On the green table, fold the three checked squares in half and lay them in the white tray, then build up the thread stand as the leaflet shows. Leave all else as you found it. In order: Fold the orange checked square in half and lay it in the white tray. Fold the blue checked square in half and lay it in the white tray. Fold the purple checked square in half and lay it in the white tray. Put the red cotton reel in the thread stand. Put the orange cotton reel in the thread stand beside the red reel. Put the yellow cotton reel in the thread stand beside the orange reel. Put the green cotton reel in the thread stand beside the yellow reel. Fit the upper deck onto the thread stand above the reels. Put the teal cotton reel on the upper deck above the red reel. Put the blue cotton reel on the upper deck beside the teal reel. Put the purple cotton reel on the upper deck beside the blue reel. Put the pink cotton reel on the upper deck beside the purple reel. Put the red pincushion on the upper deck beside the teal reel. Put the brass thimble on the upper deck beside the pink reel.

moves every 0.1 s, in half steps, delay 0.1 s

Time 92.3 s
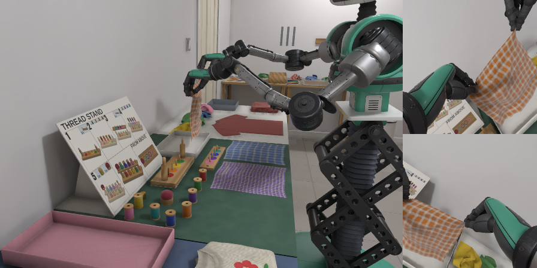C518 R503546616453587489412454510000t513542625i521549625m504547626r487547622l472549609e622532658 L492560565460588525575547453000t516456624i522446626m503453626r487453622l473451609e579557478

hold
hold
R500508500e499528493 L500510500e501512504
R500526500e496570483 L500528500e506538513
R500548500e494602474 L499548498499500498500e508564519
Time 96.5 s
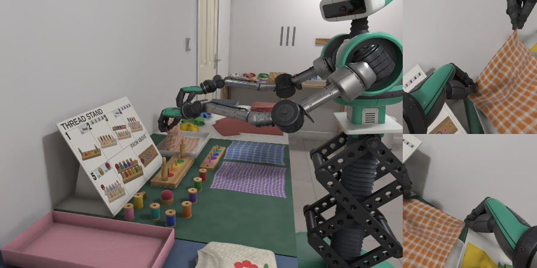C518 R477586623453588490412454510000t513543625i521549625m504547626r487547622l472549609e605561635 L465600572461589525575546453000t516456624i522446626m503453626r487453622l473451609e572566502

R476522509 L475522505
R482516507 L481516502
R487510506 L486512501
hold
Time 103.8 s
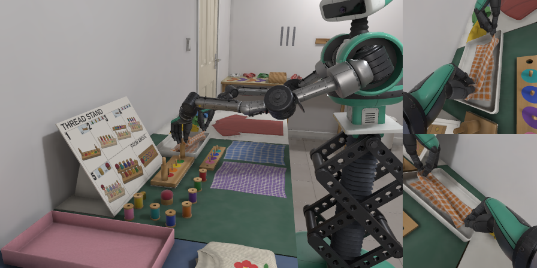C518 R507610618485598486401485500000t514543625i521550625m504547626r487547622l472549609e620569644 L486612567499600503535504406000t516454624i522446626m503452626r487453622l473451609e567556505

R508498504 L502498496496524501500
R509500505501498502500 L501498494496518501500
R508500504 L502498496497512500500e492444538
L502500496497506500500
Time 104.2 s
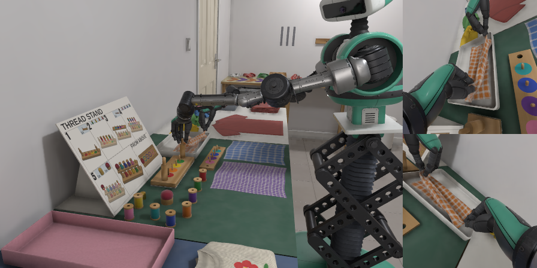C518 R508610618484598486401483499000t514543625i521550625m504547626r487547622l472549609e622569645 L487612567500600502521502402000t517453624i522445627m503452626r487453622l473451609e564547511

R505500503 L502498496498504501500
R504500505500500500500
hold
hold
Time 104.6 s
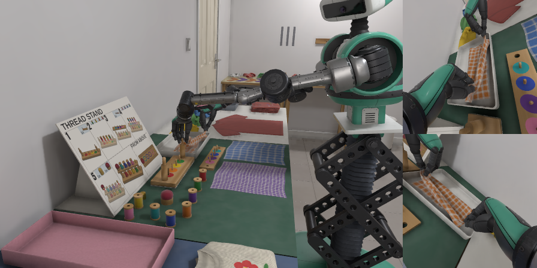C518 R509610618483598486401483499000t514543625i521550625m504547626r487547622l472549609e623569646 L487611567500600501519501402000t517453623i522445627m503452626r487453622l473451609e564544514

R501500504
hold
hold
hold
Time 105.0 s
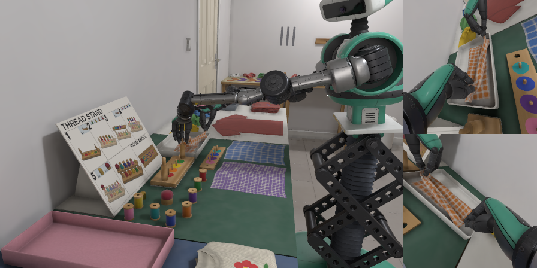C518 R508610618483598486401483499000t514543625i521550625m504547626r487547622l472549609e623569646 L487611567500600501519501402000t517453623i522445627m503452626r487453622l473451609e564545513

R500496503 L497498497
R500492503501500502500 L497494497501498502500
R497488503 L497490497504494502500
R496484501503500503500 L499490496504492502500
R494480499 L497488497504490502500
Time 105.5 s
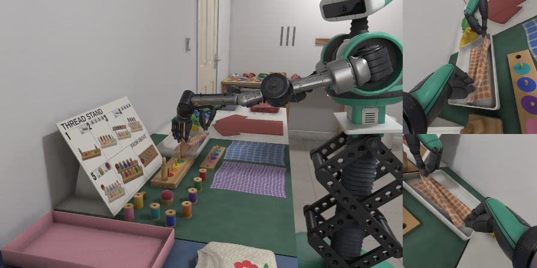C518 R508609618483597486402482499000t514543625i521550625m504547626r487547622l472549609e623569646 L487611567499600503521503402000t517453623i522445627m503452626r487453622l473451609e565548510

R494478499503502503500 L497486500507490502500
R494474499503502503500 L497482500508488504500
R490472498503502503500 L498480501509486505500
R489468496504502505500 L497478500511484504500e510530461
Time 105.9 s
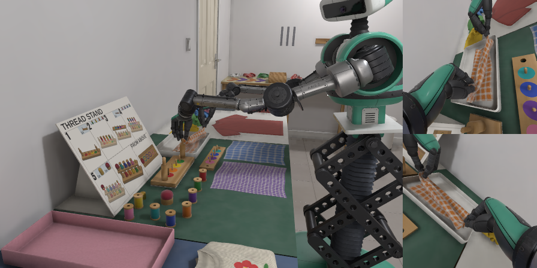C518 R507605618481597488402480500000t514543625i521550625m504547626r487547622l472549609e622568646 L486608567497600507527507404000t517453624i522445627m503452626r487453622l473451609e566554505

R487468497504502505500 L497478503514482504500
R487466497504502505500 L497478503514482504500
R486468496504502505500 L497480503512482506500
R486470496504502505500 L495482504511484504500
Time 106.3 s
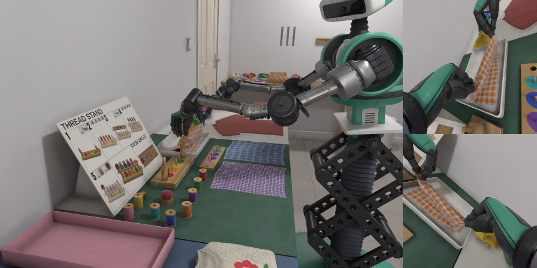C518 R504598617478597490403478500000t514543625i521550625m504547626r487547622l472549609e620567645 L485604568493599514538516409000t517453624i522445627m503452626r487453622l473451609e568560498

R487472497504502505500 L495484504511484504500
R487474500503502507500 L497484505512482506500
R489476499502502509500i499488495 L495486504513482507500
R489476499500502513500 L495488504512484508500
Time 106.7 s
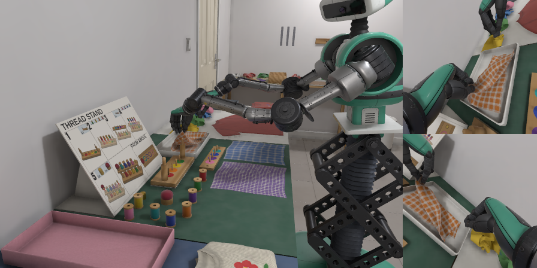C518 R501593617474596493403474501000t514543625i521549625m504547626r487547622l472549609e618566645 L484600569487597520548524416000t517454624i522445627m503453626r487453622l473451609e571564494

R489476499500502513500 L497488503510484510500
R490478500500502513500t501500499i499502500m500503499r500504500l500504500 L497488503510484510500
R488478502501502514500 L496488501512484511500
R488478502500502516500 L496490501512484511500
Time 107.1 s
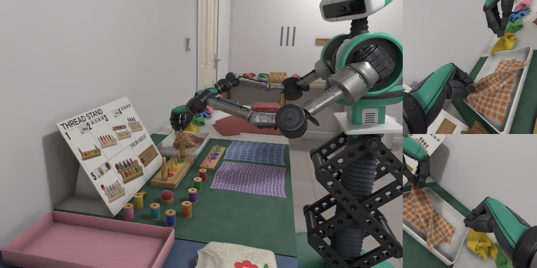C518 R499588617466594494406466503000t514543625i522549625m504548626r487548622l472550609e618567644 L482598569479594526556533424000t517454624i522445627m503453626r487453622l473451609e574569492

R488478502500502516500t502503499i500501500 L496490501510484510500
R488478502500502516500t502505499i500501500 L494490502510484510500
R488480502500502513500 L493490501510484510500
R487482503500502513500t502504499 L493492501509484511500
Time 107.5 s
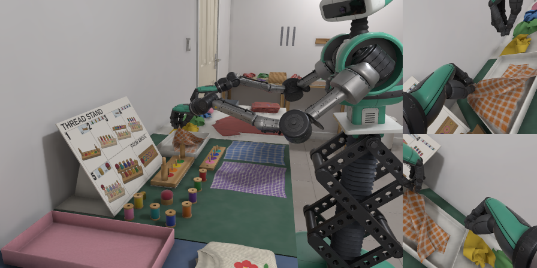C518 R496584618456590495410456504000t513541625i521549625m504550625r487551622l472553609e619568644 L481596570469590530561543433000t517454624i522445627m503453625r487453622l473451609e577573491

R485484504501502514500i501502500 L493494501509482511500
R485488504500502516500 L491492502512482511500
R485488504500504516500t502503498 L490494503512484511500
R483490504500504516500t501502499 L490496503510484510500
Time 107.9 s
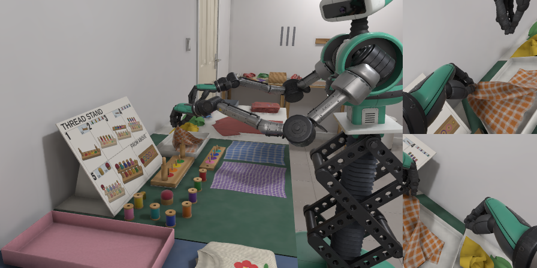C518 R493580618448585496415448505000t513541625i521549625m504550625r487551622l472553609e619569643 L479594570459586532565552444000t517454624i522445627m504454625r487453622l473451609e581577492

R480492504500502516500t501503499 L487498503509484511500
R477498506501502514500t501504499m500499500 L487500503510484512500
R475502505501504514500 L483502504510484512500
R471512506500504516500 L477512503509484514500
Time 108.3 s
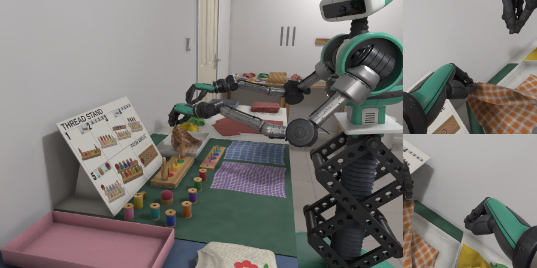C518 R488579619439579497421439506000t513541625i521548625m504550625r487551622l472553609e618571640 L476593571449580533566560455000t517454624i522445627m504454625r487453622l473451609e585580497

R468522508501504517500t501503499 L471522506507484515500
R465530511501504517500 L469530507507486515500
R465534508500504516500 L468532508507488512500
R467534507500504513500 L468532505506490511500
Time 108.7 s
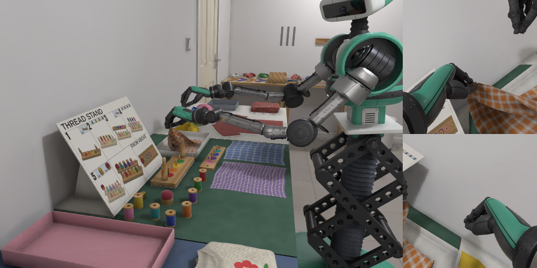C518 R482582621431572499428431508000t513540624i521548625m504550625r487551622l472553609e616574633 L470597572439573531564568466000t517454624i522445627m504454625r487453622l473451609e588581506

R468534505502502512500 L471532506504490512500
R474530506500502510500 L475526505503490510500
R478524505502502509500 L479524506503492507500
R483518504501502507500 L483516504502494506500
